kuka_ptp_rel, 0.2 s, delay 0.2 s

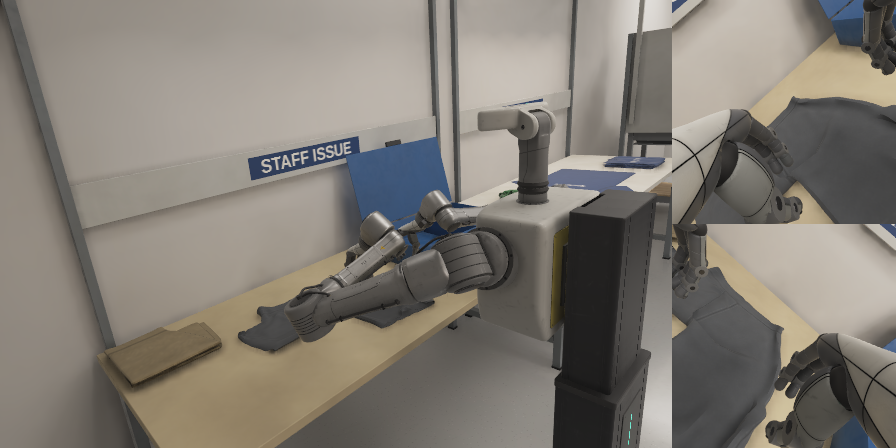R joints 51 54 -53 136 39 -90 72, 571 -149 962, 3 1 -100, 98 17 4, 35, tips 14 25 134, 25 77 135, 7 76 135, -12 77 131. L joints 55 40 -56 131 35 -99 75, 572 62 963, 3 0 -100, -98 17 -3, 36, tips 14 -25 134, 25 -77 136, 7 -77 135, -12 -77 132. Torso joints 689. Base. Camera -386 945 1549, 74 -61 -29, -66 -75 -11

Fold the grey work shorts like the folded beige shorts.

R: PTP_REL {A1 0.12, A2 -0.16, A3 -0.09, A4 -0.07, A5 -0.02, A6 -0.13, A7 0.04}
R: GRIP(35.3)
L: PTP_REL {A1 -0.10, A2 0.14, A3 0.08, A4 0.03, A5 0.02, A6 0.14, A7 -0.07}
L: GRIP(35.2)
SET_base({forward 0.0, left -16.4, turn_left 0.00})
